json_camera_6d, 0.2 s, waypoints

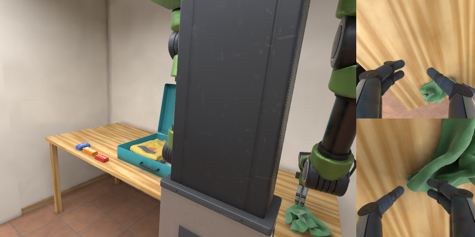R 610 405 1000, -12 98 16, -66 4 -75, 44, tips 0 -31 146, 12 30 146, -12 30 147. L 338 281 1024, 6 99 15, 90 -12 42, 43, tips 0 31 146, 12 -29 147, -12 -29 147. Base. Camera 636, 6 -97 -23
{"right": {"position": [0.610, 0.405, 1.000], "rotation": [0.745, 0.194, -0.639, -0.657, 0.041, -0.753], "gripper": 0.044, "thumb": [0.000, -0.031, 0.146], "index": [0.012, 0.030, 0.146], "middle": [-0.012, 0.030, 0.147]}, "left": {"position": [0.338, 0.281, 1.024], "rotation": [-0.433, -0.109, 0.895, 0.899, -0.116, 0.421], "gripper": 0.043, "thumb": [0.000, 0.031, 0.146], "index": [0.012, -0.029, 0.147], "middle": [-0.012, -0.029, 0.147]}, "base": [0.000, 0.000, 0.000]}

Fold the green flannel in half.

{"right": {"position": [0.609, 0.433, 1.004], "rotation": [0.756, 0.192, -0.626, -0.644, 0.045, -0.764], "gripper": 0.044, "thumb": [0.000, -0.030, 0.146], "index": [0.012, 0.029, 0.146], "middle": [-0.012, 0.029, 0.147]}, "left": {"position": [0.337, 0.280, 1.024], "rotation": [-0.434, -0.113, 0.894, 0.899, -0.116, 0.422], "gripper": 0.043, "thumb": [0.000, 0.030, 0.146], "index": [0.012, -0.029, 0.147], "middle": [-0.012, -0.028, 0.147]}, "base": [0.000, 0.000, 0.000]}
